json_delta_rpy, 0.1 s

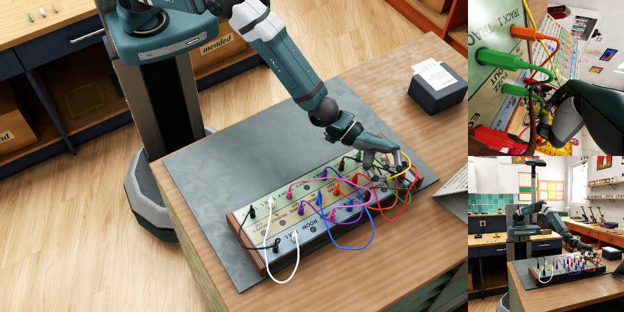R 775 387 121, 85 -13 -51, 24 96 15, 1, tips 18 35 106, 18 57 108, 7 45 63. Base. Camera 1245 -135 1147, -56 16 -81, 38 92 -7

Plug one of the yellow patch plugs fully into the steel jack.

{"arm": {"position": {"x": 0.4, "y": -0.4, "z": -2.3}, "grip": 0.00}}
